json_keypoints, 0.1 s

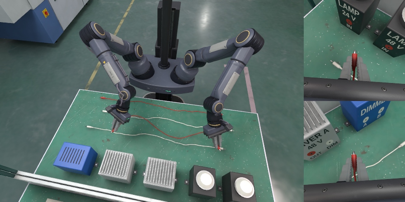R 548 -189 125, 51 -30 -81, -50 -86 0, 10. L 548 350 125, 50 30 -81, 51 -86 -1, 11. Base. Camera 893 97 950, -55 -12 -82, -18 98 -2
{"right": {"points": [487.2, -153.5, 222.1, 555.7, -176.5, 125.1, 540.6, -202.4, 125.2]}, "left": {"points": [488.5, 313.9, 222.0, 556.3, 337.4, 124.6, 540.6, 363.6, 124.8]}, "base": [0.0, 0.0, 0.000]}

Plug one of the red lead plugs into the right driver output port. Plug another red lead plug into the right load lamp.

{"right": {"points": [503.9, -128.3, 214.2, 574.5, -136.4, 117.0, 569.5, -155.8, 117.0]}, "left": {"points": [505.7, 302.5, 212.3, 576.0, 311.1, 114.9, 570.6, 330.6, 114.8]}, "base": [0.1, 0.0, 0.000]}
